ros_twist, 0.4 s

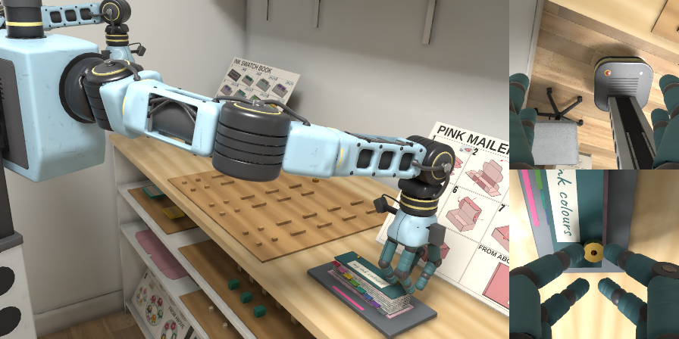R 327 -666 68, -2 -3 -100, 94 -34 -1, 15, tips 19 -16 130, 19 16 131, -19 11 130, -19 -13 129. L 416 222 237, 0 0 -100, 0 -100 0, 112, tips 19 66 131, 19 -66 131, -19 -66 131, -19 66 131. Base. Camera -401 -877 538, 74 56 -36, 62 -79 4

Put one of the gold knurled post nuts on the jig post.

right_twist: {linear: {x: -0.023, y: 0.023, z: 0.001}, angular: {x: -0.11, y: 0.08, z: -1.82}}
right_gripper: {position: 0.000}
right_thumb: {thumb_x: 0.000, thumb_y: 0.013, thumb_z: -0.004}
right_index: {index_x: 0.000, index_y: -0.022, index_z: -0.010}
right_middle: {middle_x: 0.000, middle_y: -0.022, middle_z: -0.009}
right_ring: {ring_x: 0.000, ring_y: 0.020, ring_z: -0.007}
left_twist: {linear: {x: 0.000, y: 0.000, z: 0.000}, angular: {x: 0.00, y: 0.00, z: 0.00}}
left_gripper: {position: 0.112}
left_thumb: {thumb_x: 0.000, thumb_y: 0.000, thumb_z: 0.000}
left_index: {index_x: 0.000, index_y: 0.000, index_z: 0.000}
left_middle: {middle_x: 0.000, middle_y: 0.000, middle_z: 0.000}
left_ring: {ring_x: 0.000, ring_y: 0.000, ring_z: 0.000}
cmd_vel: {linear: {x: 0.000, y: 0.000}, angular: {z: 0.000}}
